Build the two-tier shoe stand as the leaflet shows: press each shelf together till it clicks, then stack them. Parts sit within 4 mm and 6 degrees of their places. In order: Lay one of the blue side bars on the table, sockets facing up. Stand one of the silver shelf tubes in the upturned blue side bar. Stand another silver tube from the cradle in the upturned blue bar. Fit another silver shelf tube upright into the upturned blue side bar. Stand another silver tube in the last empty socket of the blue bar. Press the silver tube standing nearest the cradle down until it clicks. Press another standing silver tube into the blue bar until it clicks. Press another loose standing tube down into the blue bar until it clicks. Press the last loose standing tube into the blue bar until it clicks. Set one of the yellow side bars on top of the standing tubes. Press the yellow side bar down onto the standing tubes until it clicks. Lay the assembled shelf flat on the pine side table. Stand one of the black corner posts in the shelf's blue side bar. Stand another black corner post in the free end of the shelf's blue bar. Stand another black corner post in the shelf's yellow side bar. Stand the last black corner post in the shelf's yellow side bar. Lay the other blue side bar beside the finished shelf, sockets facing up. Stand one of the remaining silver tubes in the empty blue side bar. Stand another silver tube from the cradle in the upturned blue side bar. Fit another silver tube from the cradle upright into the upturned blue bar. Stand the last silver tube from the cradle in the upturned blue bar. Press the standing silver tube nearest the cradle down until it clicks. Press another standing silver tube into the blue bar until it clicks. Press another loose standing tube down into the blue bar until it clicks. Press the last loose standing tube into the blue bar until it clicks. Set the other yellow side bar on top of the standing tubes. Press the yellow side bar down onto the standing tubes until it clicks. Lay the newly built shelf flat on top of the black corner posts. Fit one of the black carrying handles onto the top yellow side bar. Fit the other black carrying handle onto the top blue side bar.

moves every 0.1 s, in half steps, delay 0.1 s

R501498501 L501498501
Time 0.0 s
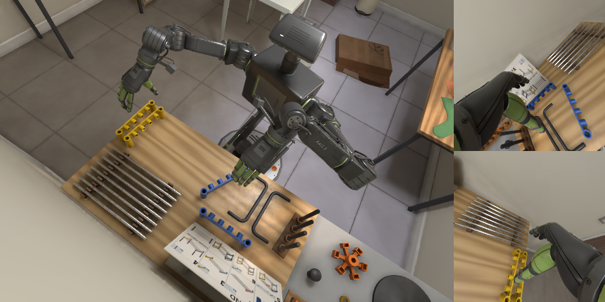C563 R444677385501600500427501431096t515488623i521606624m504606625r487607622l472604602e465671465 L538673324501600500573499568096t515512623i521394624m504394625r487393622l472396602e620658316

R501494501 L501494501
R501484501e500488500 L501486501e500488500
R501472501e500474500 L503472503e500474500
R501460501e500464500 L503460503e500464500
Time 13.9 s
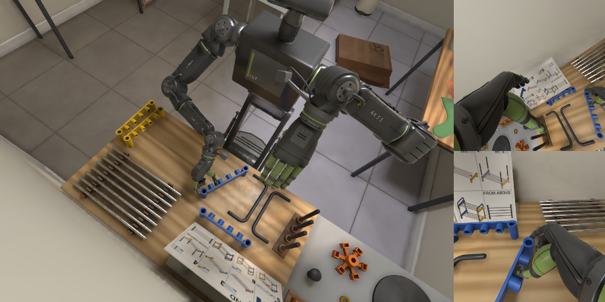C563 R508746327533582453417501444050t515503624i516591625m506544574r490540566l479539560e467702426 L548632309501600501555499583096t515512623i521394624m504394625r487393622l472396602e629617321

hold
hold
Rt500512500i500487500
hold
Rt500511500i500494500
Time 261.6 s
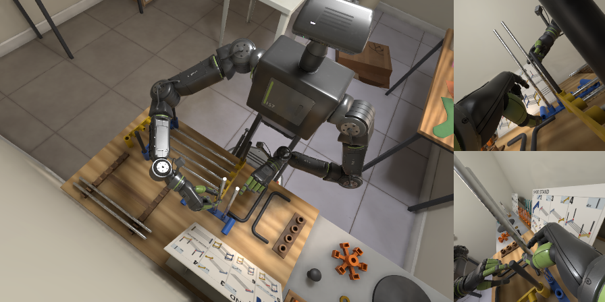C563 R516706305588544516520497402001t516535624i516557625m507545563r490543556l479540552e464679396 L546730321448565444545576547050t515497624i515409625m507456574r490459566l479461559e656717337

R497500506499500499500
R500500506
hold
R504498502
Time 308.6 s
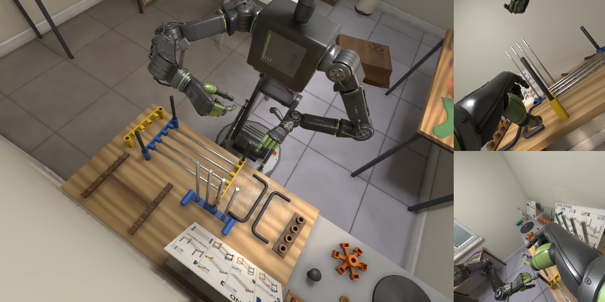C563 R520641361591537518520500402007t515531624i515562625m507543574r490540566l478539559e464655444 L565730370448565444545576547050t515497624i515409625m507456574r490459566l479461559e674704389

hold
Rt500496501i500506501m499500503
Rt499484502i501519503m499501518
Rt499470501i503531501m498519540 L501498504
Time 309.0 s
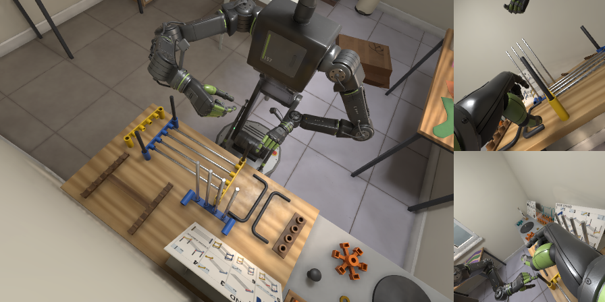C563 R520641360591537519520500402011t515528625i515566626m506543577r490540566l478539559e464655444 L565730369448565444545576547050t515497624i515409625m507456574r490459566l479461559e674704389

Rt500464498i507533498m498550545
Rt501473496i506524496m501559528
Ri505512497m502538508
Rm502518500
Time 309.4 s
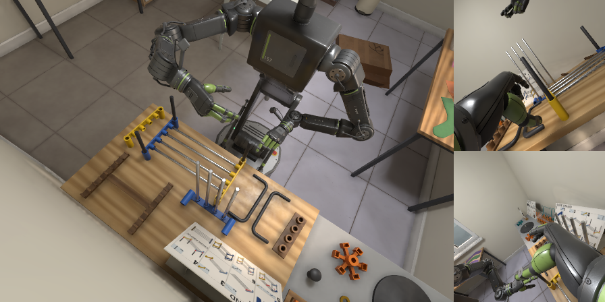C563 R520641360591537519520500402094t515491624i522603625m505596626r490540566l478539559e464655444 L565730370448565444545576547050t515497624i515409625m507456574r490459566l479461559e674704389

hold
hold
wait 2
R488512517501504507500t500511502i500486502m500491500
R475526532504508513500i500485502m500488500
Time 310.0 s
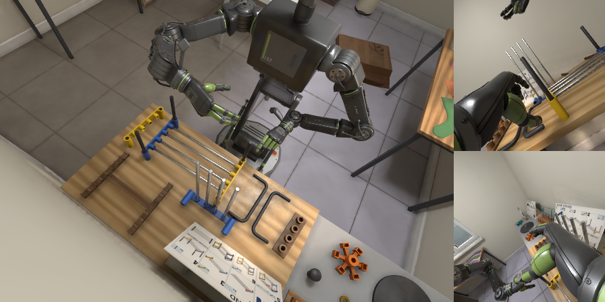C563 R520641360591537519520500402096t515488623i524606624m506606626r490540566l478539559e464655444 L565730370448565444545576547050t515497624i515409625m507456574r490459566l479461559e674704389

R459542544504512519500t500509501i500494500m500489499
R448554549505516523500t500505500i500498499m500496499
R439560546508516526500i500501500m500501500
R435562539508516526500t500512501i500494501m500494500r500500499
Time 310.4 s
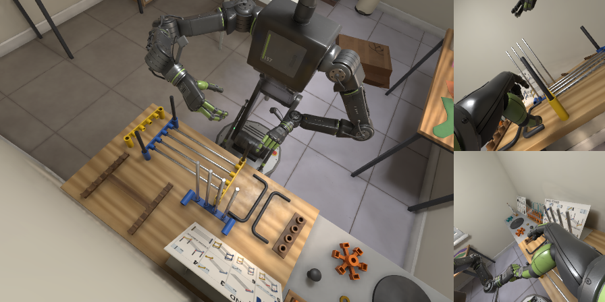C563 R512651368587548512511505401079t515500624i524593625m506593625r490540566l478539559e459656457 L565730370448565444545576547050t515497624i515409625m507456574r490459566l479461559e674704389

R434564532506516527500t500502500i500498500m500497500r500500501e488494558
R433564528506516527500t500510500i500495500m500495500r500500499e491494555
R431562526505516526500t500496499i500501499m500501500r500500501e494496549
R433564528506516524500m500501500
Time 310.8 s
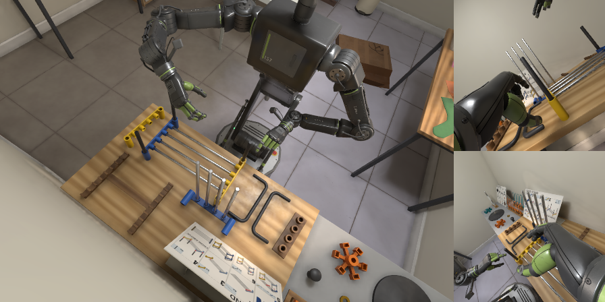C563 R497665375577564504496511401068t515507625i524589626m506590625r490540566l478539559e457655470 L565730370448565444545576547050t515497624i515409625m507456574r490459566l479461559e674704389

R431564526508516526500i500502500
R431564523508516526500
R431564520505516526500
R431564520506516527500
